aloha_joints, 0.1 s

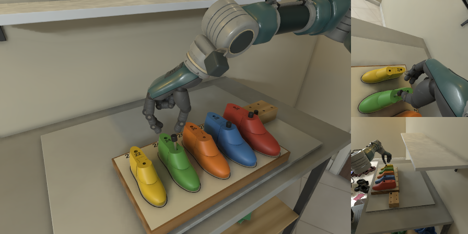R joints 115 46 -99 124 84 -60 44, 459 -16 963, 1 0 -100, 77 63 1, 25, tips 15 27 124, 24 67 126, 6 67 125, -10 40 63, -21 39 57. Torso joints 559. Base. Camera 167 221 1226, 63 -56 -54, -67 -74 -1
[2.005, 0.809, -1.725, 2.161, 1.471, -1.041, 0.761, 0.26, 0.015, 0.027, 0.124, 0.024, 0.067, 0.126, 0.006, 0.067, 0.125, -0.010, 0.040, 0.063, -0.021, 0.039, 0.057, 0.559, 0.000, 0.000, 0.000]

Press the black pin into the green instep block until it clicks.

[1.985, 0.802, -1.734, 2.160, 1.444, -1.031, 0.772, 0.26, 0.015, 0.027, 0.125, 0.024, 0.067, 0.125, 0.006, 0.067, 0.125, -0.010, 0.040, 0.065, -0.021, 0.039, 0.059, 0.559, 0.000, 0.000, 0.000]
